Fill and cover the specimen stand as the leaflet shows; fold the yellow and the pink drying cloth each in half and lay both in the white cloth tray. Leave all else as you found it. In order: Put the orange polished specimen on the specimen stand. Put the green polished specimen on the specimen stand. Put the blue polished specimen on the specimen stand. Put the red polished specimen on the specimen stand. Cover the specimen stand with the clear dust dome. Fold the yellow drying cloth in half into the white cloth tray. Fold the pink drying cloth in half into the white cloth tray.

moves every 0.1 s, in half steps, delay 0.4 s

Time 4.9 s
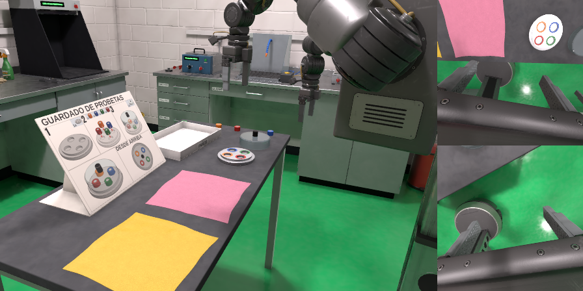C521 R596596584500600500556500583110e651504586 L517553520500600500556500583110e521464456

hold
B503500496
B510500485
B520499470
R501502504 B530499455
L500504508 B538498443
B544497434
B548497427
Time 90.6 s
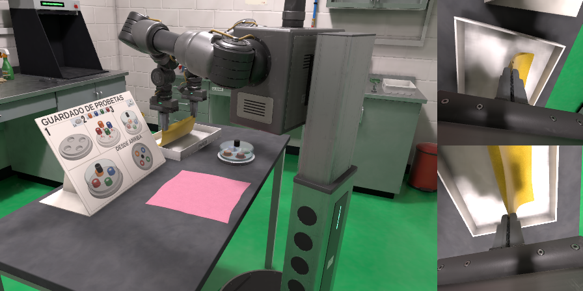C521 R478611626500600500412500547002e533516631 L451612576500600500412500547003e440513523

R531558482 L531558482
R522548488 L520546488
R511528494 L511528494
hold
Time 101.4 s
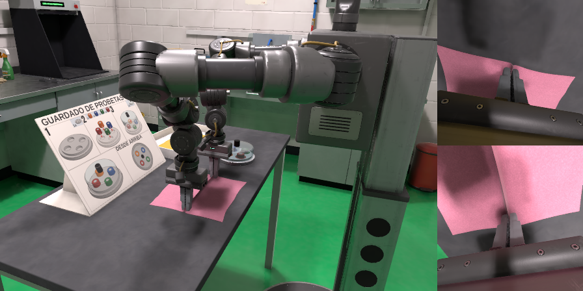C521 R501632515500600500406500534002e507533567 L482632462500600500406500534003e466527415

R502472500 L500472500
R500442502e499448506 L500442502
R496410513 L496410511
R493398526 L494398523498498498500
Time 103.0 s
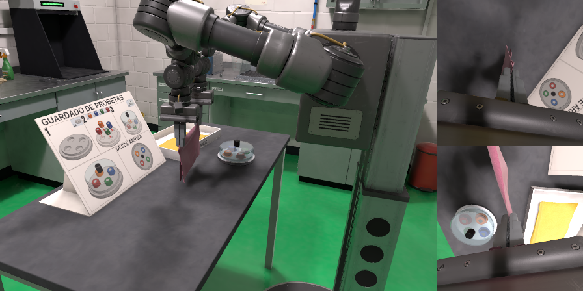C521 R484595552501600500401501517002e521502594 L474594497500600500401501516003e471500439

hold
hold
hold
hold
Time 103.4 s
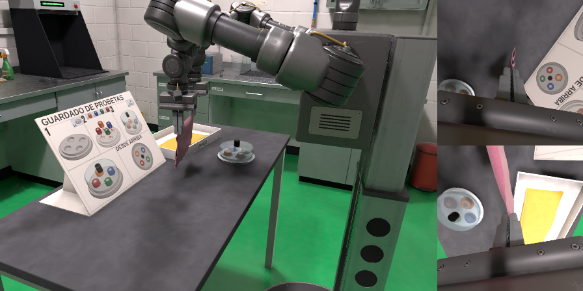C521 R479590564500600500401500513002e525499598 L471590508501600499401501513003e474498451

B501500499
B506500491
B517500476
R499502504 L499502504 B530499461
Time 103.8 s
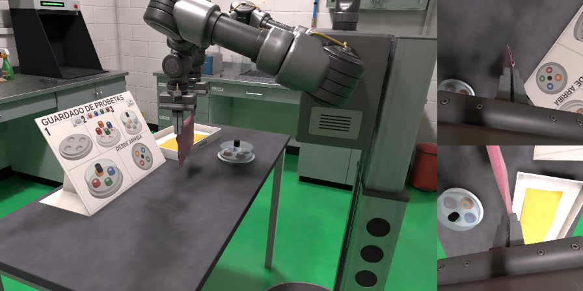C521 R479590564500600500401500513002e525499598 L471590508500600500401500513003e474498451

B540499451
B547498443
R499502504500500498500 L496502503 B550498437
B548498437
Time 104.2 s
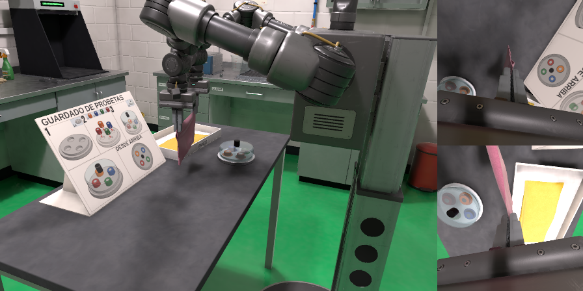C521 R481589571499600501402499519002e527499602 L470589515500600500402500519003e470498457

B543499442
R504498499 B535499452
B525500467
R501496494 B513500483
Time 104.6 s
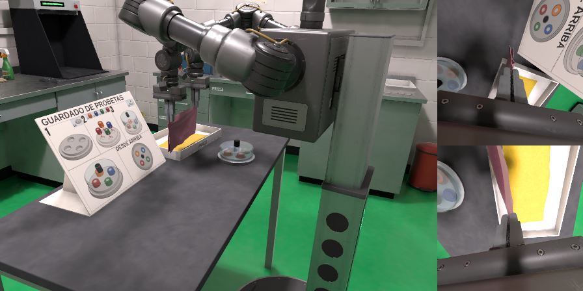C521 R480590599500600500407500536002e533499620 L459590547501600499407501536003e452498486

R499496492 L498498490
R500494490
hold
L502500502
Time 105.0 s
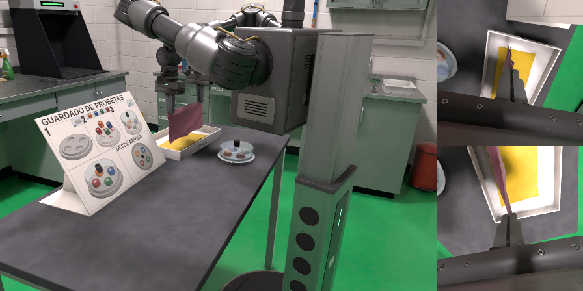C521 R484591619500600500412500548002e540499633 L457590569500600499412501547003e440498513

hold
hold
hold
hold
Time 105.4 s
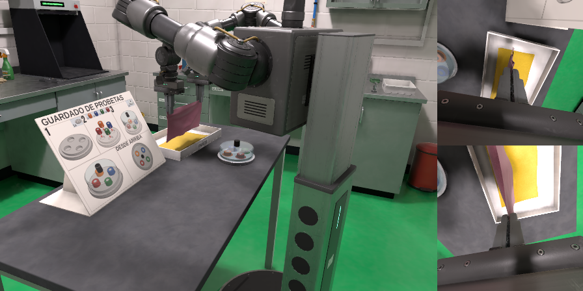C521 R484590617500600500412500548002e539499633 L457590567500600500412500547003e439498513

hold
hold
hold
R482500512 L484500511
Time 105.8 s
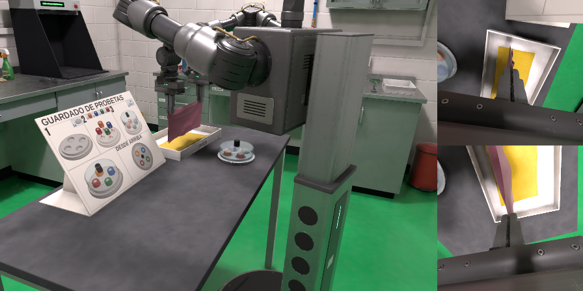C521 R484590618500600500412500548002e540499634 L457590568500600499412500548003e439498514

R464500525 L464498525
R442500539 L444500539
R430502552 L430502550
R427502555 L427502553
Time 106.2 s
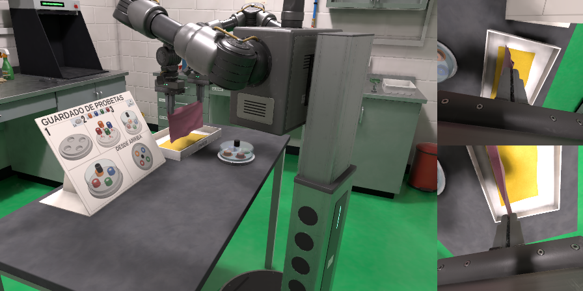C521 R484590618500600500412500548002e540499634 L457590569500600499412500548003e439498514

R428500552 L430500552502498502500
R441498542502498502500 L443498541
R455498531 L457498531
R475500517 L475498517
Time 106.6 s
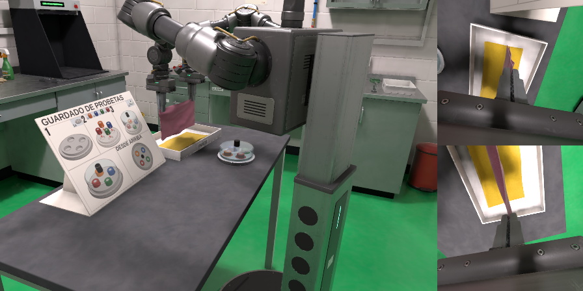C521 R473590626501600500412501548002e533501629 L446590577501600499412501548003e442499518

hold
hold
hold
hold
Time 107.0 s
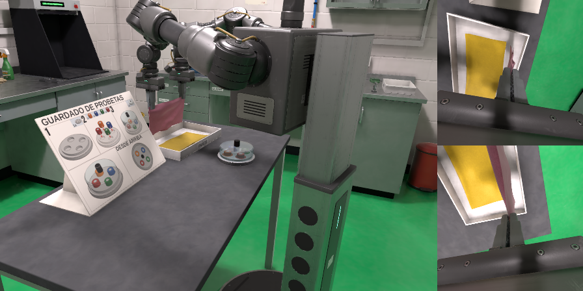C521 R462590634500600500412500547002e522505620 L435590584500600500412500547003e447503524

hold
hold
hold
hold
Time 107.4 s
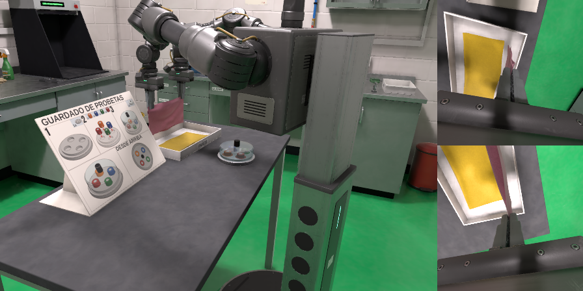C521 R461590634500600500412500547002e520506619 L435590585500600500412500547003e448503525

hold
hold
hold
R495522505 L494524503
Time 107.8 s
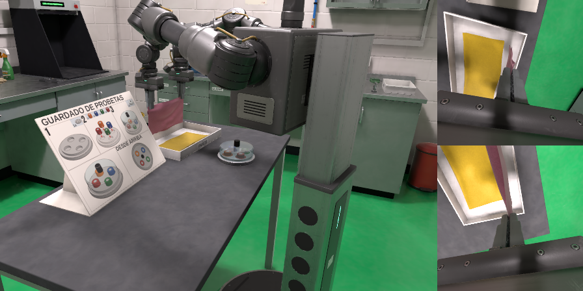C521 R461590634500600500412500547002e520506619 L435590585500600500412500547003e448503525

R491544508 L493548505
R499564504 L501566504
R512564498500500500500 L514564497
R538552485 L537550483
R558534473e551496553 L558534471500498500500
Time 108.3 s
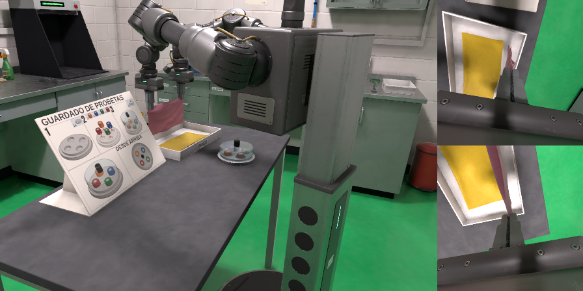C521 R461593635500600500412500547002e520507618 L434593585500600500412500547003e448504526

R567526465 L566528463
R564530463 L564530463
R561538466 L561538466
R557544469 L557544469
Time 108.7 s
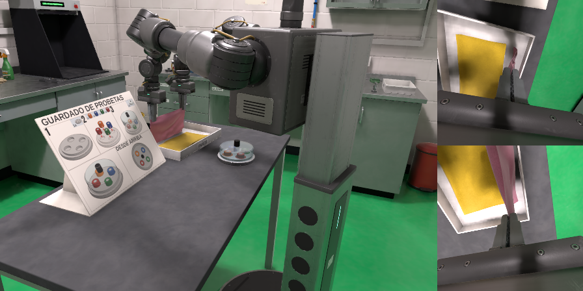C521 R465604633501600500412500547002e521513622 L438604584500600500412500547003e446511526

R558546471 L555546469
R556548471 L555548469
R552552472 L552554472
R545556477e517532515 L545558477
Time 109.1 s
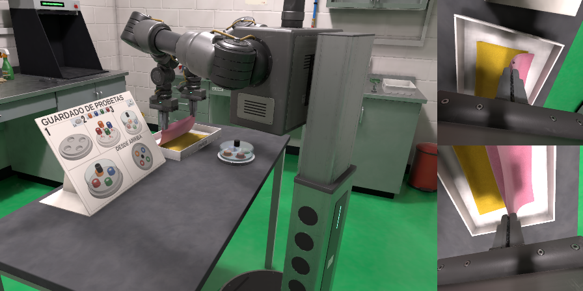C521 R477611627500600501412500547002e531514632 L451611577500600500411500546003e442513522

R532554484e507532507 L532554484
R520546490e503526504 L520544488
R511526494 L511526492
R504508497
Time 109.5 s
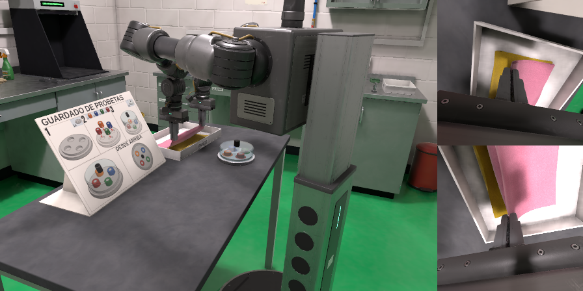C521 R488620621500600500412500547002e537519637 L461621571500600500411500546003e440520522

hold
hold
hold
R500500500500498500522 L498500500500500500522
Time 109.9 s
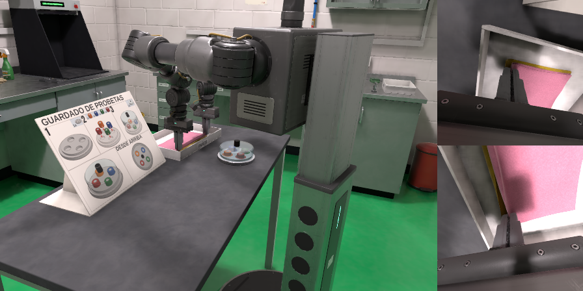C521 R491628619500600500412500547002e538524638 L465628569500600500411500546003e441526523

hold
R500500500500500500500
hold
hold
hold
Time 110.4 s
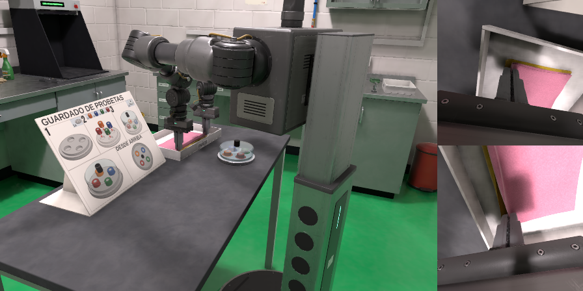C521 R491628619500600500411500546006e538524638 L465628569500600500411500546003e441526523

R500486500 L500486498
R500460500 L499460494
R502428502500500500536 L496428491500500500536
R505402505 L493404487
R508390511 L493390487
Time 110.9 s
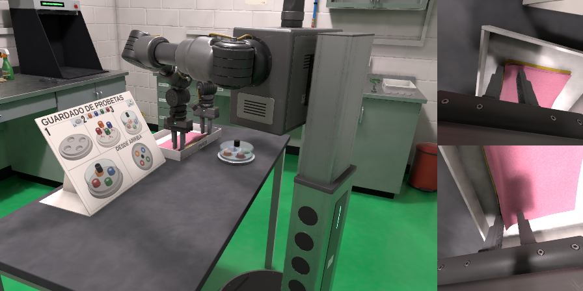C521 R491628619500600500412500547024e538524638 L465628569500600500411500546025e441526523

R509388515e531420502 L493388485e495412472
R509402517e528426499 L493400487
R509420515 L494420489
R506448511 L497448494
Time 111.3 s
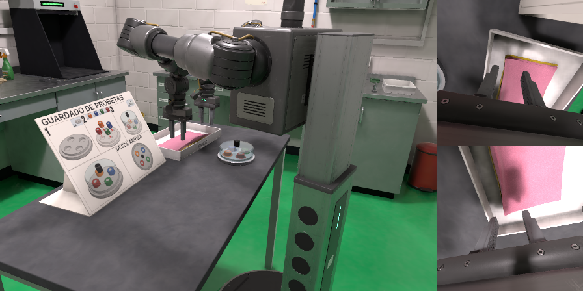C521 R492613620500600500412500547050e541516639 L464614567500600500411500546047e439517520

R503476506 L500476498
hold
hold
R500500500
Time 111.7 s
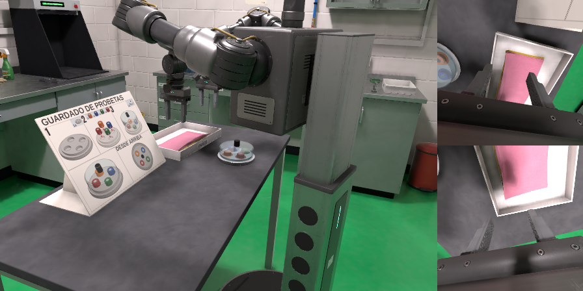C521 R494595623500600500412500547060e547503639 L463595565500600500411500546061e438502515

L500500498
hold
R500500500
hold
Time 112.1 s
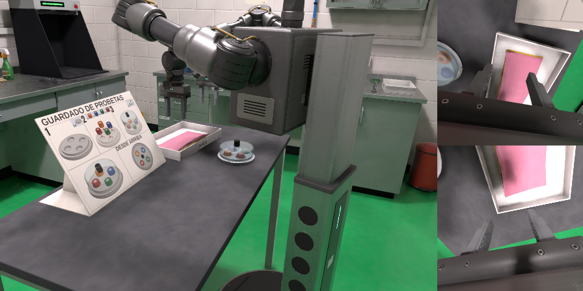C521 R494593624500600500412500547060e548501639 L463594565500600500411500546061e438500514

hold
hold
hold
hold
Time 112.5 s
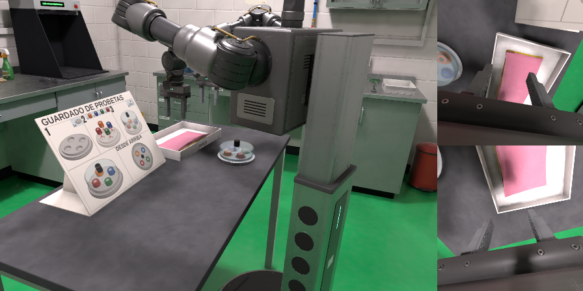C521 R494593624500600500412500547060e548501639 L463594565500600500411500546061e438500514

hold
hold
hold
hold
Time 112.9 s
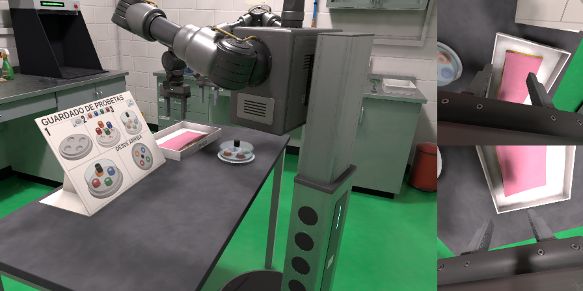C521 R494593624500600500412500547060e548501639 L463594565500600500411500546061e438500514

done
